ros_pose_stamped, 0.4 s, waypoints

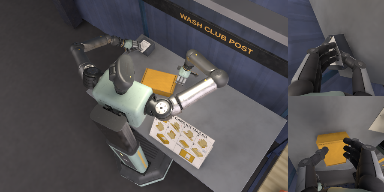R 472 -156 177, -17 24 -96, -98 -18 14, 40, tips 0 -30 145, 23 28 146, 0 28 146, -23 27 146. L 638 297 88, 44 -63 -64, -36 53 -77, 0, tips 0 12 144, 23 -9 147, 0 -6 146, -23 -5 146. Base. Camera -398 -545 1864, 34 30 -89, 48 -87 -11
right_pose: {position: {x: 0.4718, y: -0.1562, z: 0.1774}, orientation: {x: -0.753, y: 0.641, z: 0.145, w: 0.034}}
right_gripper: {position: 0.0402}
right_thumb: {thumb_x: 0.0000, thumb_y: -0.0299, thumb_z: 0.1446}
right_index: {index_x: 0.0230, index_y: 0.0279, index_z: 0.1461}
right_middle: {middle_x: 0.0000, middle_y: 0.0280, middle_z: 0.1463}
right_ring: {ring_x: -0.0230, ring_y: 0.0275, ring_z: 0.1463}
left_pose: {position: {x: 0.6383, y: 0.2966, z: 0.0880}, orientation: {x: -0.269, y: 0.866, z: -0.403, w: 0.126}}
left_gripper: {position: 0.0002}
left_thumb: {thumb_x: 0.0000, thumb_y: 0.0117, thumb_z: 0.1438}
left_index: {index_x: 0.0230, index_y: -0.0089, index_z: 0.1466}
left_middle: {middle_x: 0.0000, middle_y: -0.0062, middle_z: 0.1459}
left_ring: {ring_x: -0.0230, ring_y: -0.0049, ring_z: 0.1458}
base: {forward: 0.0000, left: 0.0000, turn_left: 0.000}

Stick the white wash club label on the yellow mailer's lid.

right_pose: {position: {x: 0.4715, y: -0.1561, z: 0.1775}, orientation: {x: -0.753, y: 0.641, z: 0.145, w: 0.034}}
right_gripper: {position: 0.0407}
right_thumb: {thumb_x: 0.0000, thumb_y: -0.0301, thumb_z: 0.1446}
right_index: {index_x: 0.0230, index_y: 0.0283, index_z: 0.1462}
right_middle: {middle_x: 0.0000, middle_y: 0.0286, middle_z: 0.1463}
right_ring: {ring_x: -0.0230, ring_y: 0.0278, ring_z: 0.1464}
left_pose: {position: {x: 0.6327, y: 0.2971, z: 0.1330}, orientation: {x: -0.270, y: 0.866, z: -0.401, w: 0.125}}
left_gripper: {position: 0.0000}
left_thumb: {thumb_x: 0.0000, thumb_y: 0.0056, thumb_z: 0.1416}
left_index: {index_x: 0.0230, index_y: -0.0030, index_z: 0.1448}
left_middle: {middle_x: 0.0000, middle_y: -0.0016, middle_z: 0.1437}
left_ring: {ring_x: -0.0230, ring_y: -0.0018, ring_z: 0.1442}
base: {forward: -0.0001, left: 0.0002, turn_left: 0.000}
